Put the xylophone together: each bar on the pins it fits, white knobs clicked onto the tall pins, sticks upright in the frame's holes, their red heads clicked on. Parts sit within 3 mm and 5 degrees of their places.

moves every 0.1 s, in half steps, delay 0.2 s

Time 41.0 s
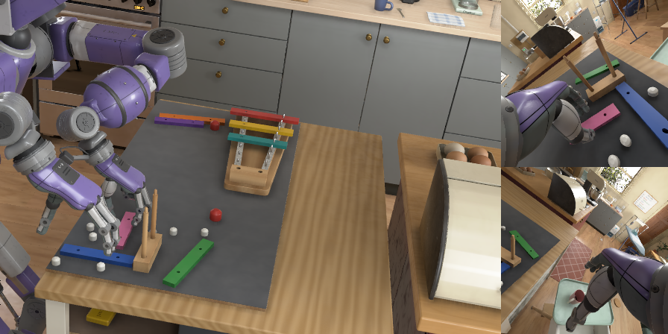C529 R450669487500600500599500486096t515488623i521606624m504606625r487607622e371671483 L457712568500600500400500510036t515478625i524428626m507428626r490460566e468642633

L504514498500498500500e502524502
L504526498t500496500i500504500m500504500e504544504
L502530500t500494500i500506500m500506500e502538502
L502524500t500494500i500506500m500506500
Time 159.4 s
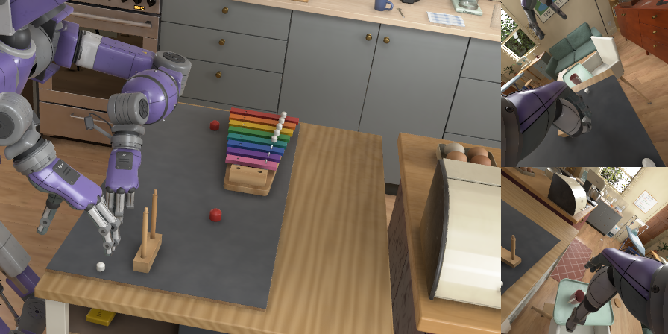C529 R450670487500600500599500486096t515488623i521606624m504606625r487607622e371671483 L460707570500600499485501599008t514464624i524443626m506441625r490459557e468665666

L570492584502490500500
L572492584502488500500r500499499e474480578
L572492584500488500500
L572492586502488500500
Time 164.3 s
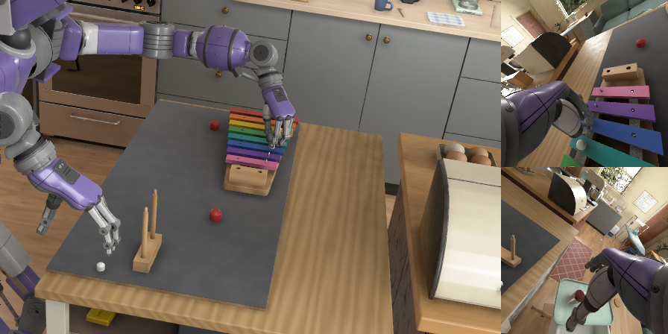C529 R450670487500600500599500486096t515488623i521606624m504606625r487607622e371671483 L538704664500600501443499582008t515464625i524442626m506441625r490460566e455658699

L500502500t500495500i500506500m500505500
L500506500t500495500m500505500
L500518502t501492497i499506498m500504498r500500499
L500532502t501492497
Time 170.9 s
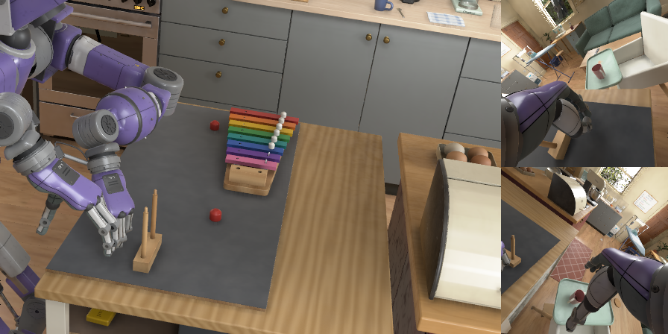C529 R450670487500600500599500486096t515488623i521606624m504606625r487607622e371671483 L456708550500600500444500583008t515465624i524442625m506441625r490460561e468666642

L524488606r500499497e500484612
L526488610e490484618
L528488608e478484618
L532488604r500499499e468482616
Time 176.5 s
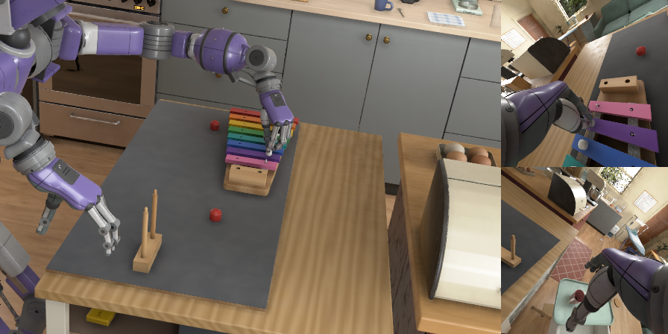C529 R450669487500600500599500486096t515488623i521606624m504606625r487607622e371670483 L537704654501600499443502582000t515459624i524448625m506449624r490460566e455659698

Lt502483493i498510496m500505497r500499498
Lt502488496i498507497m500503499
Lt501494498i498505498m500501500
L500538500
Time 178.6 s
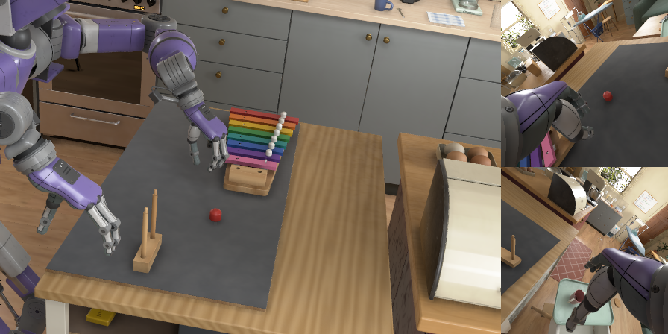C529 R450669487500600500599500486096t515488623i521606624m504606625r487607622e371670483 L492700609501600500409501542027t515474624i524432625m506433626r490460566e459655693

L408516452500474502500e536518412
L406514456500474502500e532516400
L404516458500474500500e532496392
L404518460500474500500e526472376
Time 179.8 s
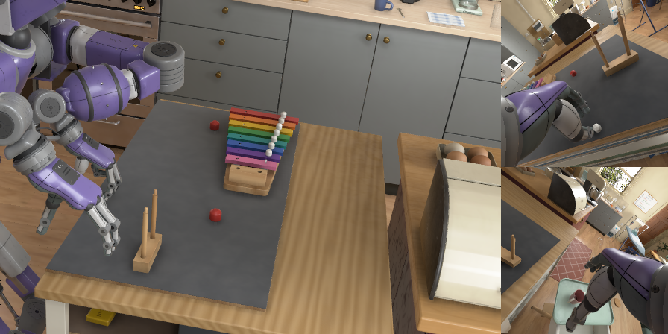C529 R450670487500600500599500486096t515488623i521606624m504606625r487607622e371670483 L437711584501600500400501493027t515474624i524432625m506433626r490460566e467652630

hold
L500514496
L500528494500500502500t500496500i500502500m500503500e498528500
L500530498t500494500i500504500m500506500e498536504
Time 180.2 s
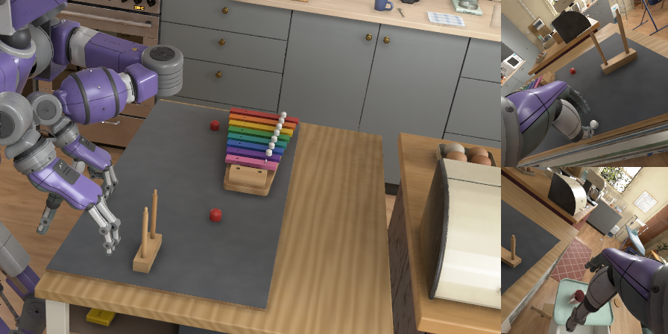C529 R450669487500600500599500486096t515488623i521606624m504606625r487607622e371671483 L437711584500600500400500493027t515474624i524432625m506433626r490460566e467652630

L502524500e498530506
L500516500t500495500i500504500m500506500
Lt500496500i500504500m500506500
Lt500496500i500504500m500506499
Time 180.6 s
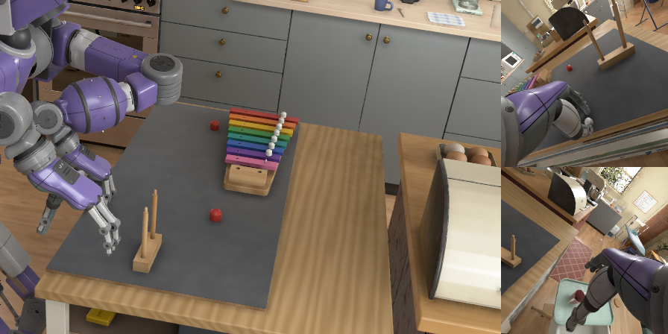C529 R450669487500600500599500486096t515488623i521606624m504606625r487607622e371670483 L437717583500600500400500493016t515469624i524436625m506438626r490460566e467659630

Lt500500499i500504500m500501499
Li500504500
Li500505500
L502496500t500498500i499500500m500501500
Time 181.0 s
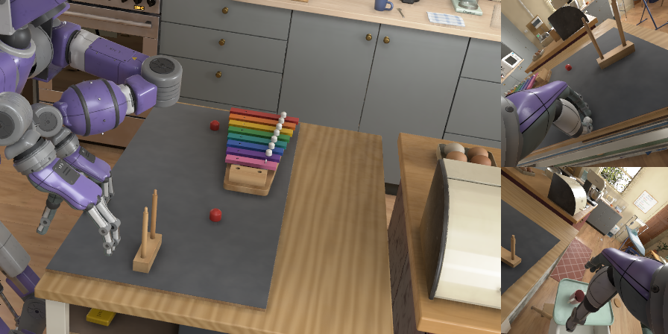C529 R450670487500600500599500486096t515488623i521606624m504606625r487607622e371670483 L437718583500600500400500493011t515467624i524441625m506442625r490460566e467659630

L510478506t501493499i499501499m500503499r500500499
L524460516t502488497i499503498m500505498r500500497e512450526
L550460532t501490497e518410556
L574470546t500494498m500503499r500500497e516404588
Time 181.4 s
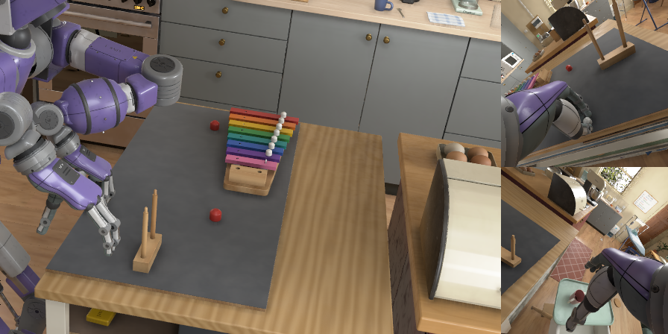C529 R450670487500600500599500486096t515488623i521606624m504606625r487607622e371671483 L440713585500600500400500493009t515466624i524441625m506442625r490459565e468654633

L586480554r500500497e510434610
L590486558r500500497e502462618
L588488556t501493498m500504498r500500497e494478616
L588488554t501492498r500499497e484480604
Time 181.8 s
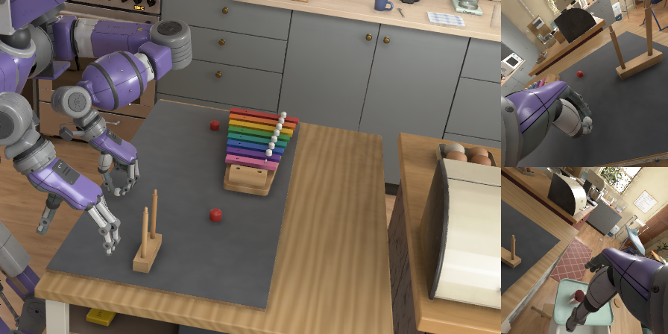C529 R450670487500600500599500486096t515488623i521606624m504606625r487607622e371671483 L457708596499600500400499493009t515466624i524441625m506442625r490459561e470639655

L588488554t501491498m499505498e480490602
L590488558t500492498m499504499r500499498e474504598
L586490556t500493498e472504584
L590488556t500494498i499503499m500503498r500499498
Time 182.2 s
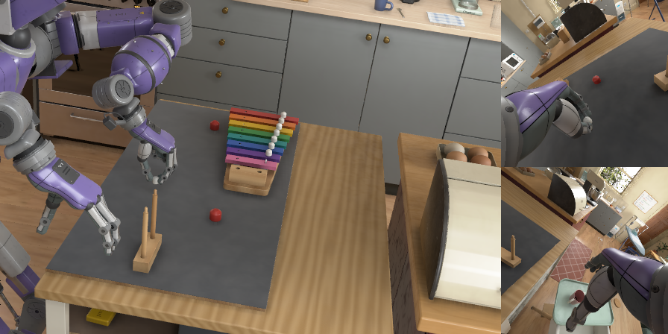C529 R450670487500600500599500486096t515488623i521606624m504606625r487607622e372671483 L474706606499600500400499493008t515465624i524441625m506443625r490458558e466637678

L590492556t500493498i499504499m500504498
L588490556t500491497
L590488556t500492498m500503499
L588488556t500491497m500504498e482496528
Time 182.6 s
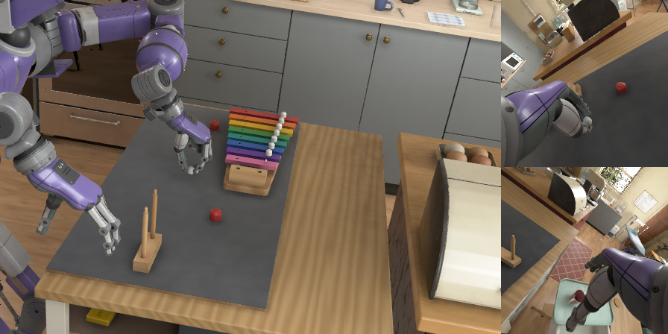C529 R450670487500600500599500486096t515488623i521606624m504606625r487607622e371670483 L496703620499600500400499493009t515466624i523441625m506443625r490457556e460637692

L588488554t500493498
L588488554t500494499i500503499m500503499
L588488554
L588492556t500494498
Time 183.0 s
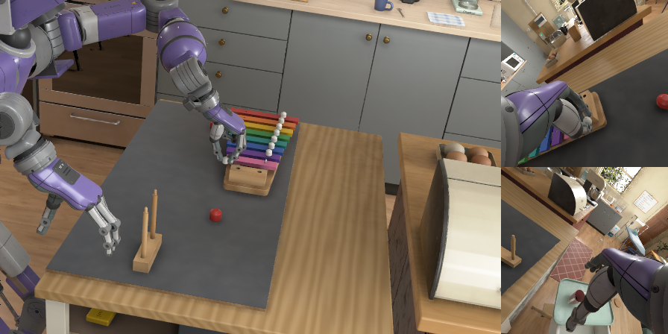C529 R450670487500600500599500486096t515488623i521606624m504606625r487607622e371670483 L513701631499600500400499493009t515466624i524441625m506443625r490457556e456637697

L578502550t500492497i499504499m500504498e502504498
L560510538t501491497m500505498e506504492
L534512520t501490497i499505498
L512514506t500492498i499504498m500504498
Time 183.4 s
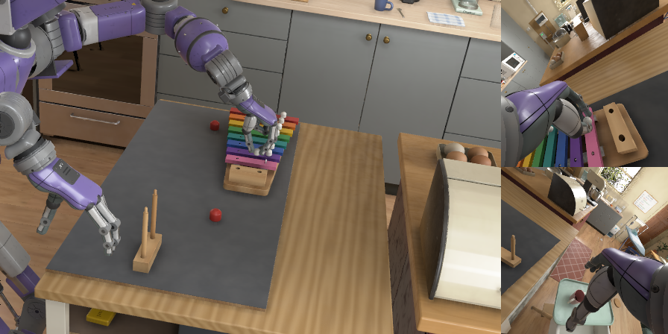C529 R450670487500600500599500486096t515488623i521606624m504606625r487607622e371671483 L531701642499600500400499493008t515465624i524441625m506443625r490457556e457639696

Lt500494498i499503499
L498504500500500498500m500503498
hold
Lm500503499
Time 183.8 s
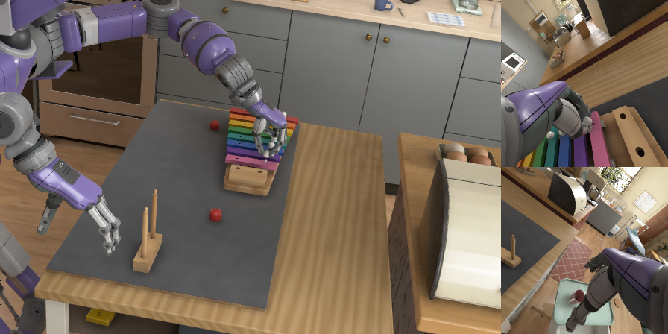C529 R450670487500600500599500486096t515488623i521606624m504606625r487607622e371671483 L534703644500600500400500493009t515466624i524441625m506443625r490457556e457640696

hold
L502502498500498500500
L504504496
L502504496
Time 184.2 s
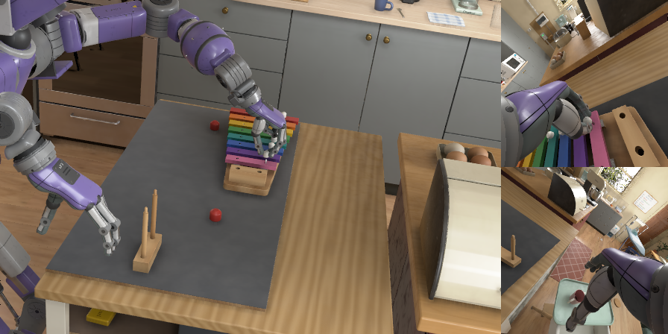C529 R450670487500600500599500486096t515488623i521606624m504606625r487607622e371671483 L534703644500600500400500492009t515466624i524441625m506442625r490457556e458640696

L500506498
L500512498
L500518500
L500512500
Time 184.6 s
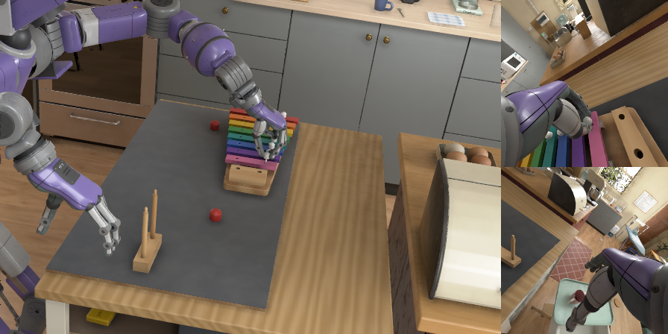C529 R450670487500600500599500486096t515488623i521606624m504606625r487607622e371671483 L534705643500600500400500492009t515466624i524441625m506442625r490457556e458641695

hold
hold
Lt500496499i500502499m500503499
Lt500499500i500501500m500501500
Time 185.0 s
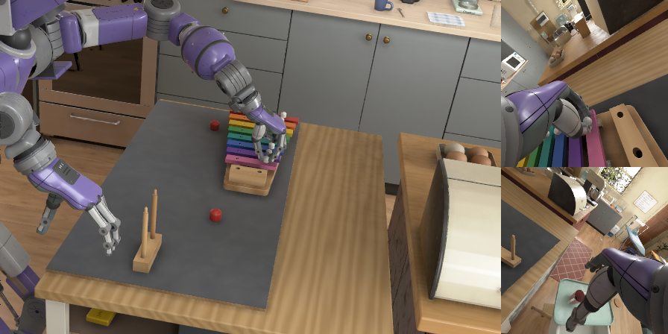C529 R450670487500600500599500486096t515488623i521606624m504606625r487607622e371671483 L534706643500600500400500492009t515466624i524441625m506442625r490457556e458641695

Lt500501500i500499500m500499500
Lt500501500i500498500
Lt500502500i500498500m500498500
Li500498500m500498500
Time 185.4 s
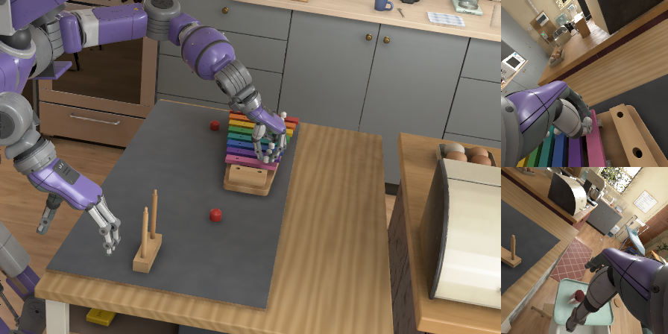C529 R450670487500600500599500486096t515488623i521606624m504606625r487607622e371671483 L534706643500600500400500492012t515467624i524440625m506441625r490457556e458641695

hold
Li500499500m500497500r500501503
Li500499500r500501505
L500496500r500501506
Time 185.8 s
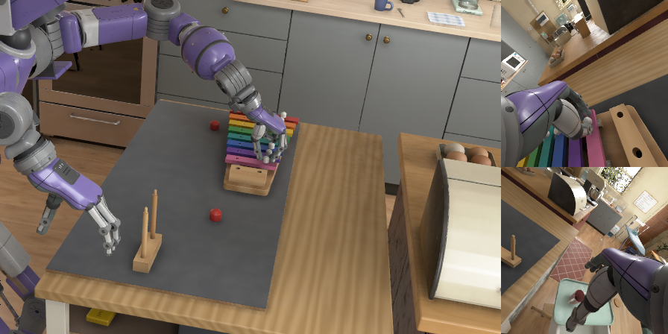C529 R450670487500600500599500486096t515488623i521606624m504606625r487607622e371671483 L534706643500600500400500492016t515469624i524438625m506438625r490458557e458641695

L500490500t500498500i500503500m500503500r500501508
L498486500t500495500i500505500m500505500
L496488500m500505500
L498492500t500496500i500505500m500505500
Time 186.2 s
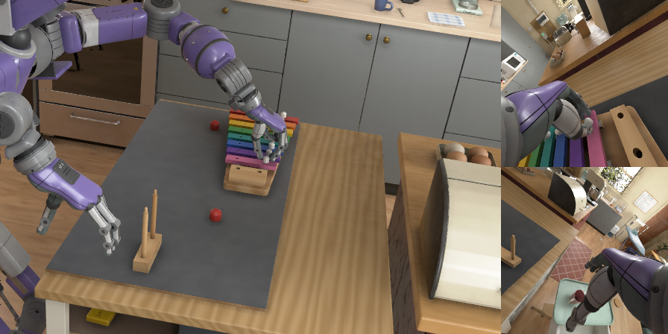C529 R450670487500600500599500486096t515488623i521606624m504606625r487607622e371671483 L534704643500600500400500492010t515466624i524441625m506441625r490459566e458641695

L500498500t500496500i500505500m500503500
L500502500t500496500i500505500m500500499
L500506500t500496500i500505500m500499499
L500518500t500496500
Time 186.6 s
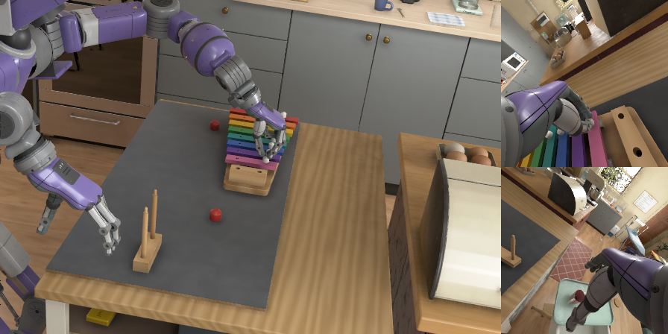C529 R450670487500600500599500486096t515488623i521606624m504606625r487607622e371671483 L534704643500600500400500492001t515461624i524447626m506443625r490459566e458640695

L500528502t501494498i499504499m500504499r500500499
L498534504r500500498
L498542506
L498542504r500500498
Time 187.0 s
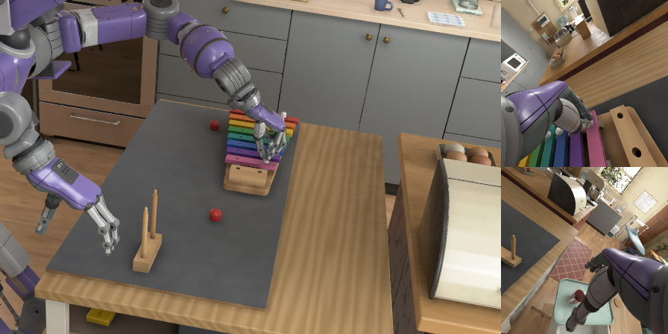C529 R450669487500600500599500486096t515488623i521606624m504606625r487607622e371671483 L534705643502600500400502492000t514460624i524449625m506442625r490459565e458641695

hold
hold
L498506504e500490498
L496476498
L488460482i499503498
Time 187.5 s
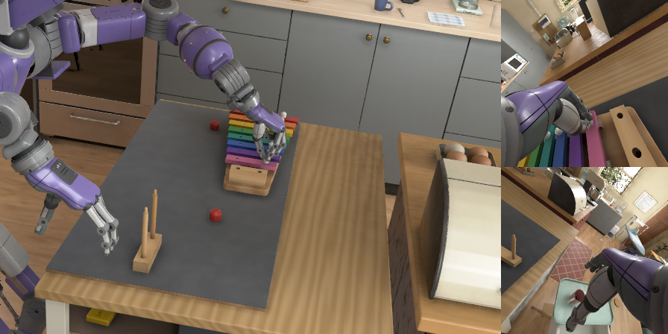C529 R450670487500600500599500486096t515488623i521606624m504606625r487607622e371671483 L534705643502600500400502492000t514460624i524449626m507442626r490459563e458641695

L472454462
L456464438t501501500i500498500m500498500
L448472420t500510501i501490501m500492501r500500502e514476472
L442478414t500516502i502485501m500488501e516474462
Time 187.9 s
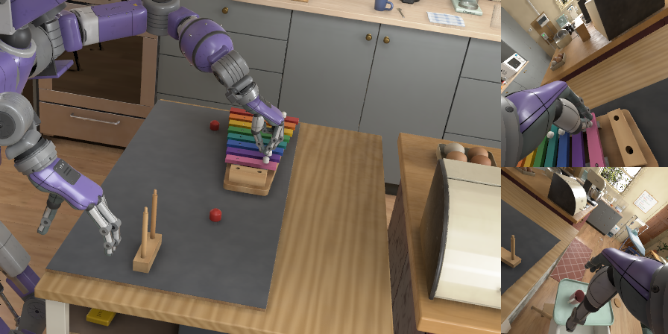C529 R450669487500600500599500486096t515488623i521606624m504606625r487607622e371670483 L528697635500600500400500492000t515457623i524448625m506445624r490459563e458637694

L438480412t500514501i500487500r500500502e518476456
L436482410e520478448
L438480410m500498500
L440480412
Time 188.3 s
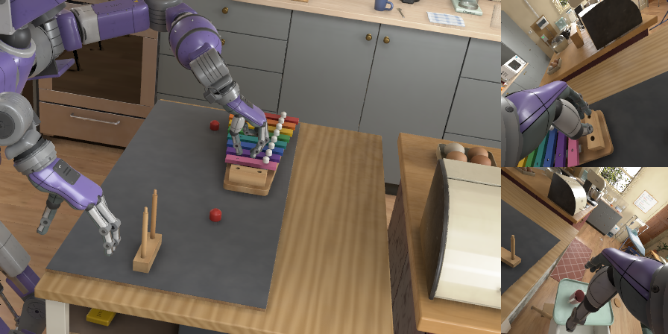C529 R450670487500600500599500486096t515488623i521606624m504606625r487607622e371671483 L515692616501600500400501492024t515472624i524434625m506434625r490459566e462631684

L438482410
L440482410e514478428
L438482410e510474418
L438480410e506478416
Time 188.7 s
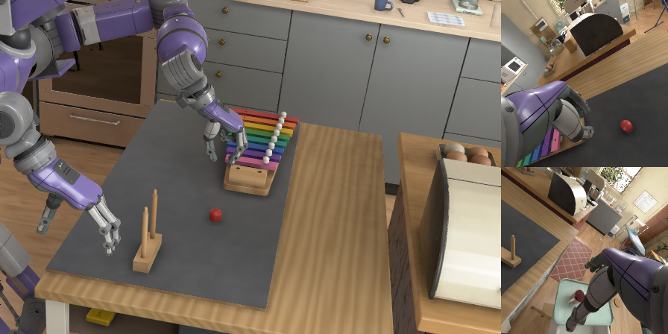C529 R450669487500600500599500486096t515488623i521606624m504606625r487607622e371670483 L503688599500600500400500492026t515473624i524433625m506433625r490459566e466627669

L438480410e502482416
L440482412
L440482412
L440484412
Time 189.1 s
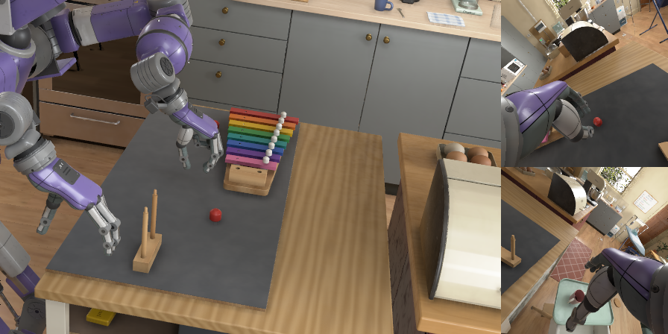C529 R450670487500600500599500486096t515488623i521606624m504606625r487607622e371670483 L490684580500600500400500492026t515473624i524433625m506433625r490459566e467623650

L442486416
L452494432500502500500e488516428
L466504454e494524452
L484506476e496512476
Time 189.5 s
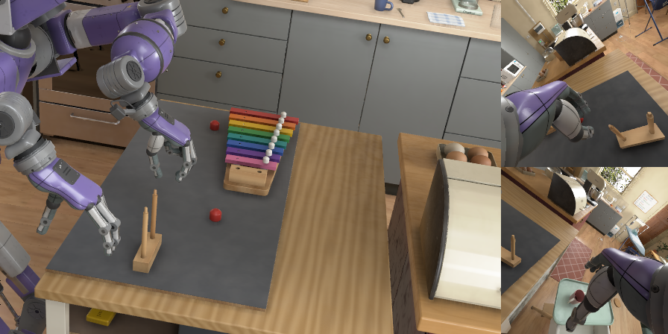C529 R450670487500600500599500486096t515488623i521606624m504606625r487607622e371670483 L477681561500600500400500492026t515473624i524433625m506433625r490459566e464624632

hold
L500502500
hold
hold
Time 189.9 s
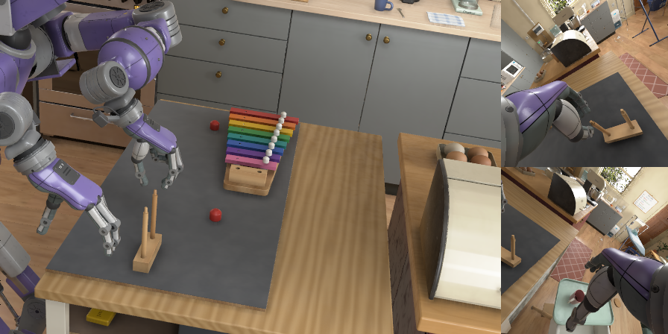C529 R450669487500600500599500486096t515488623i521606624m504606625r487607622e371671483 L474681556500600500400500493026t515473624i524433625m506433625r490459566e463625628

hold
L500518498
L500536496
L500542496e508534494
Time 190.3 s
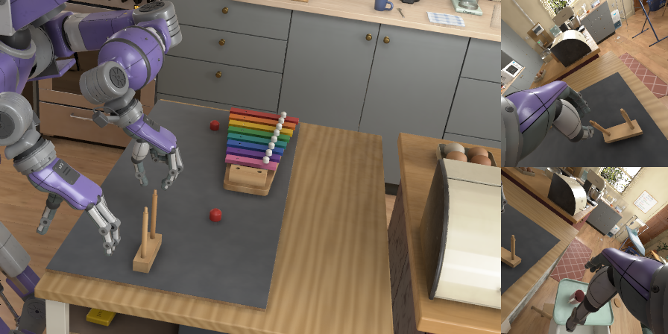C529 R450669487500600500599500486096t515488623i521606624m504606625r487607622e371671483 L474683556500600500400500493026t515473624i524433625m506433625r490459566e463626628

L500540500t500497500i500503500m500503500e512544500
L500540500498500500500t500495500i500505500m500505500e510544502
L500534500t500495500i500505500m500505500e508540502
L500518500t500496500i500505500m500505500
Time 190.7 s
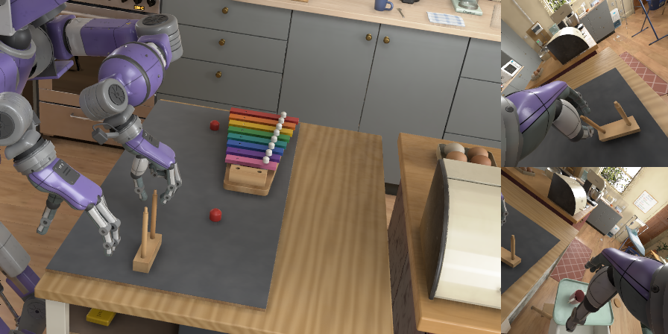C529 R450670487500600500599500486096t515488623i521606624m504606625r487607622e372671483 L474692556500600500400500493020t515471624i524435625m506435625r490459566e465635627

Lt500496500i500505500m500505500
Lt500496500i500505500m500506500
Lt500496500i500506500m500506500
Lt500496500i500506500m500506500
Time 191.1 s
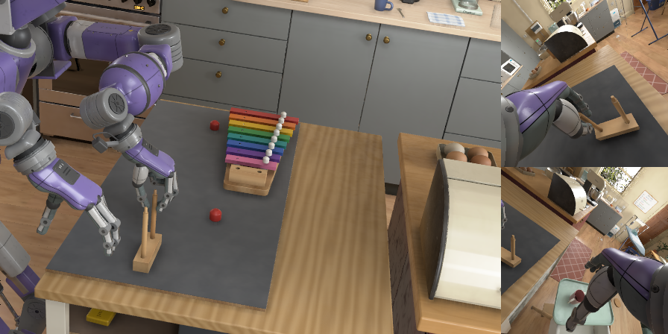C529 R450670487500600500599500486096t515488623i521606624m504606625r487607622e371671483 L474695556500600499400500493007t515465624i524443626m506443626r490459566e466638627

Lt500496500i499506500m500506500
L500498500t500498499i499502499m500501499
L500484500t500495498m500501498r500500498
L500470500t500493498i499502499m500503499r500500497
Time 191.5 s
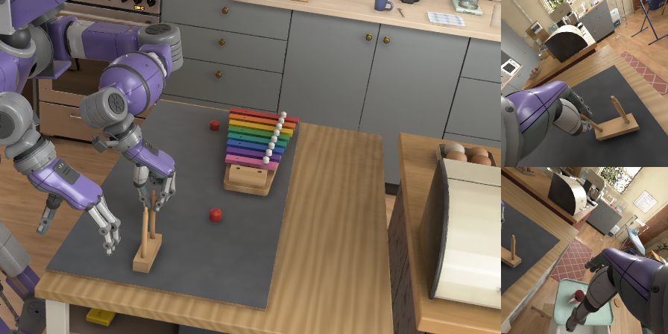C529 R450670487500600500599500486096t515488623i521606624m504606625r487607622e371670483 L474694556500600500400500493003t515464625i524446626m507447626r490459566e466638627

L500460500i499504499
L500456500i499505499m499504499r500500497
L500460500
L500468500
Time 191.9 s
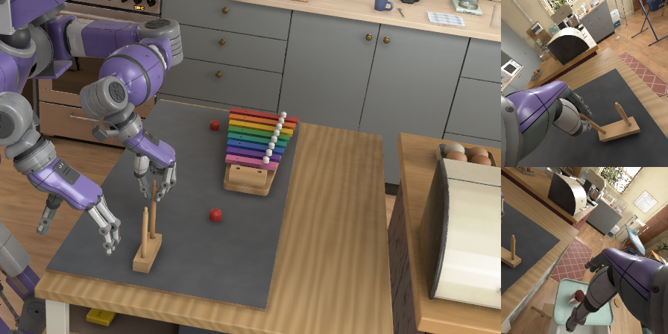C529 R450670487500600500599500486096t515488623i521606624m504606625r487607622e371670483 L474685556500600499400500493001t515463624i524446626m506447626r490459562e465634628

L500482500
hold
hold
L516498518
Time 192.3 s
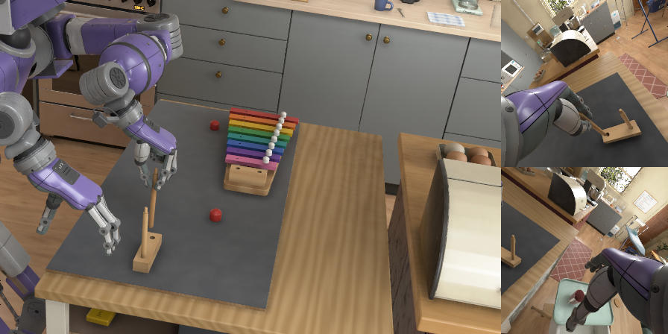C529 R450670487500600500599500486096t515488623i521606624m504606625r487607622e371670483 L474682556500600499400500493001t515463624i524446626m506448626r490459561e465632628

L534496540
L548494562e518494566
L556494572e514494578
L560492576e510494580
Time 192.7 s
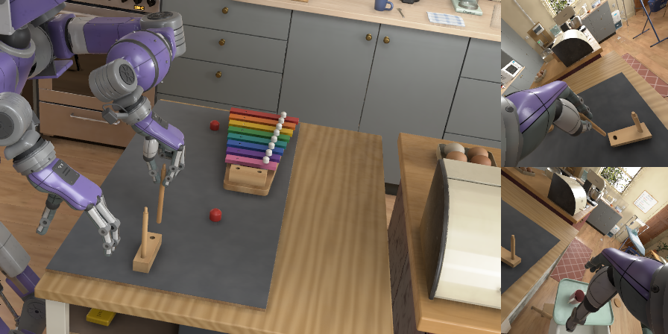C529 R450669487500600500599500486096t515488623i521606624m504606625r487607622e371670483 L482681566500600499400500493001t515463624i524446626m506448626r490459561e467631637

L562492578
L564492580
L562492578
L562492578
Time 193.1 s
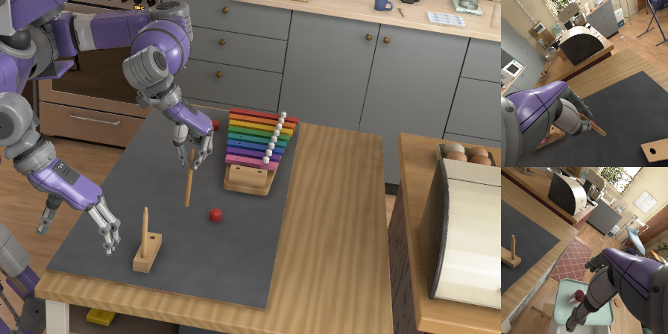C529 R450670487500600500599500486096t515488623i521606624m504606625r487607622e371671483 L493679581500600499400500493001t515463624i524446626m506448626r490459561e469631655

L562492578e490500568
L564492580e486498568
L562492578
L562494578
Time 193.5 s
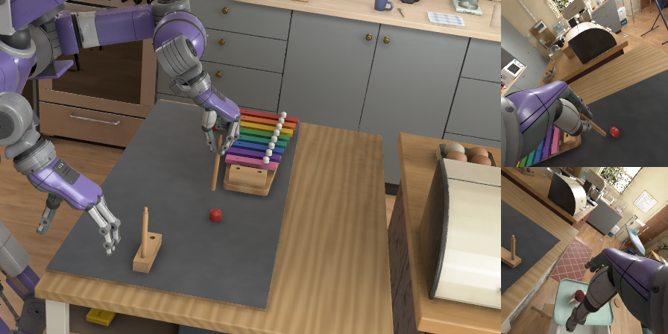C529 R450669487500600500599500486096t515488623i521606624m504606625r487607622e371670483 L507677598500600499400500493001t515463624i524446626m506448626r490459561e467632671

L562492578
L560492578
L558492576e488502536
L556492570e486500530
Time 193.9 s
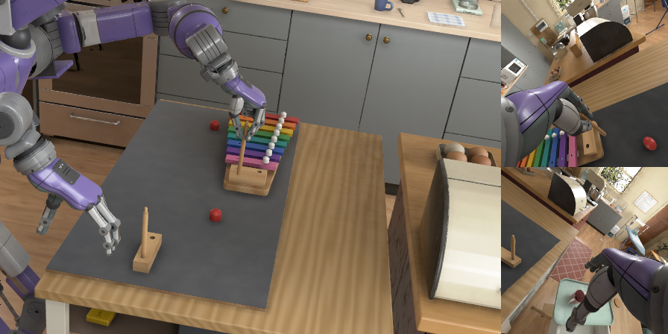C529 R450670487500600500599500486096t515488623i521606624m504606625r487607622e371671483 L521676615500600499400500493001t515463624i524446626m506448626r490459561e464634682

L548496558e492500522
L526518532e496510512
L508534510
L500526500
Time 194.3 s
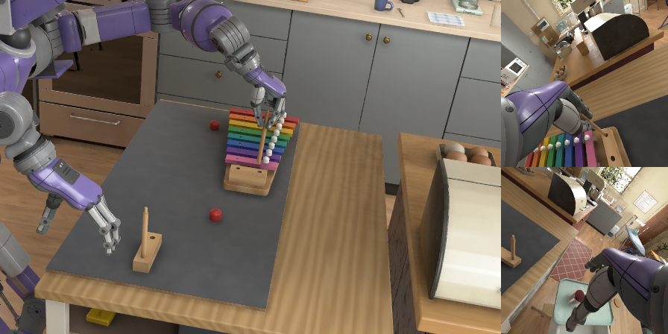C529 R450670487500600500599500486096t515488623i521606624m504606625r487607622e371671483 L530678627500600499400500493001t515463624i524446626m506448626r490459561e462635687

Lt502494499i499505498m500502499r500499499
hold
hold
L494500498
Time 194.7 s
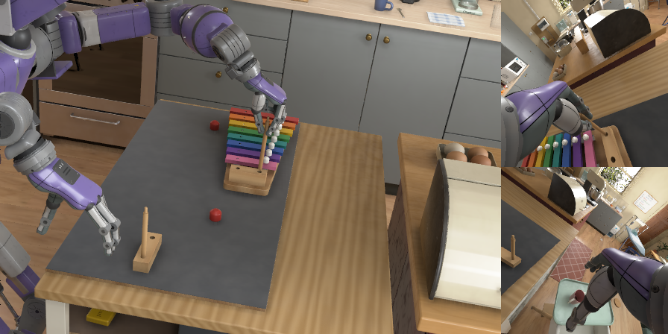C529 R450669487500600500599500486096t515488623i521606624m504606625r487607622e371671483 L530680627500600499400500493001t515463625i524447626m506448626r490458560e462637688

L490502498
hold
hold
hold
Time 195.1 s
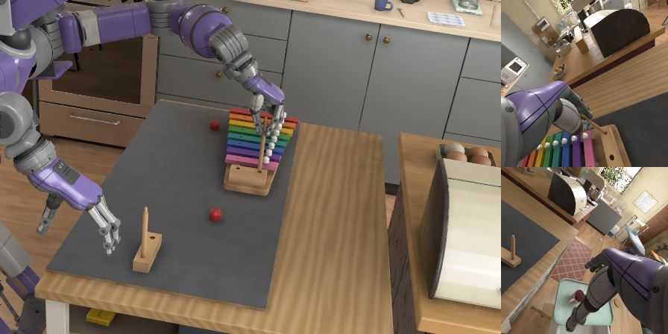C529 R450670487500600500599500486096t515488623i521606624m504606625r487607622e371671483 L529680627500600499400500493001t515463625i524447626m506448626r490458560e461637688

L500500500500498500500
L498500500
L498502500
L498506500
L500512500
